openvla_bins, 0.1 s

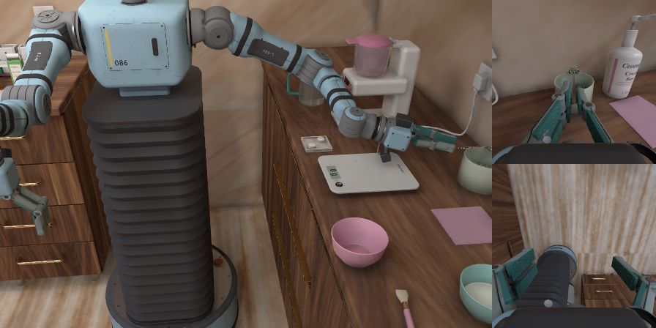R -452 126 851, 1 85 53, -100 5 -7, 120. L 488 -46 1085, 96 25 -11, -23 53 -82, 8. Camera 640, -1 -85 -53

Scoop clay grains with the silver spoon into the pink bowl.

128 128 128 128 128 128 255 127 126 127 128 131 124 0
